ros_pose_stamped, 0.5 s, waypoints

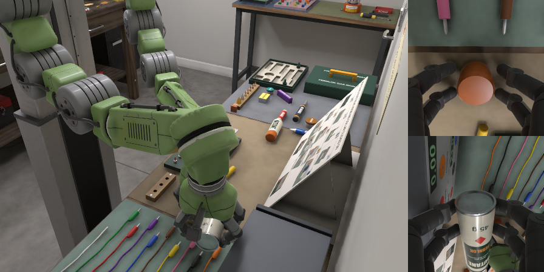R 583 -270 1039, -6 21 -98, -97 -26 0, 36, tips 19 -26 146, 18 26 146, -18 27 146, -18 -27 146. L 461 -100 881, 0 0 -100, -100 0 0, 50, tips 18 33 146, 18 -33 147, -18 -33 146, -18 34 146. Base. Camera 791 -670 1551, -41 72 -56, 87 49 1
right_pose: {position: {x: 0.5831, y: -0.2705, z: 1.0391}, orientation: {x: -0.788, y: 0.606, z: 0.086, w: 0.066}}
right_gripper: {position: 0.0361}
right_thumb: {thumb_x: 0.0186, thumb_y: -0.0260, thumb_z: 0.1456}
right_index: {index_x: 0.0184, index_y: 0.0262, index_z: 0.1461}
right_middle: {middle_x: -0.0184, middle_y: 0.0269, middle_z: 0.1460}
right_ring: {ring_x: -0.0184, ring_y: -0.0269, ring_z: 0.1457}
left_pose: {position: {x: 0.4606, y: -0.1004, z: 0.8806}, orientation: {x: -0.708, y: 0.707, z: -0.001, w: 0.001}}
left_gripper: {position: 0.0497}
left_thumb: {thumb_x: 0.0182, thumb_y: 0.0329, thumb_z: 0.1465}
left_index: {index_x: 0.0184, index_y: -0.0328, index_z: 0.1465}
left_middle: {middle_x: -0.0184, middle_y: -0.0332, middle_z: 0.1463}
left_ring: {ring_x: -0.0184, ring_y: 0.0337, ring_z: 0.1461}
base: {forward: 0.0000, left: 0.0000, turn_left: 0.000}

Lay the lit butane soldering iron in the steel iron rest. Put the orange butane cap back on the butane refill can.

right_pose: {position: {x: 0.5831, y: -0.2705, z: 1.0393}, orientation: {x: -0.788, y: 0.606, z: 0.086, w: 0.066}}
right_gripper: {position: 0.0212}
right_thumb: {thumb_x: 0.0184, thumb_y: 0.0119, thumb_z: 0.1258}
right_index: {index_x: 0.0184, index_y: -0.0256, index_z: 0.1117}
right_middle: {middle_x: -0.0184, middle_y: -0.0251, middle_z: 0.1131}
right_ring: {ring_x: -0.0184, ring_y: 0.0254, ring_z: 0.1127}
left_pose: {position: {x: 0.4611, y: -0.1004, z: 0.8804}, orientation: {x: -0.708, y: 0.707, z: -0.002, w: 0.001}}
left_gripper: {position: 0.0398}
left_thumb: {thumb_x: 0.0182, thumb_y: 0.0279, thumb_z: 0.1465}
left_index: {index_x: 0.0184, index_y: -0.0278, index_z: 0.1465}
left_middle: {middle_x: -0.0184, middle_y: -0.0282, middle_z: 0.1463}
left_ring: {ring_x: -0.0184, ring_y: 0.0297, ring_z: 0.1461}
base: {forward: 0.0000, left: 0.0001, turn_left: 0.000}
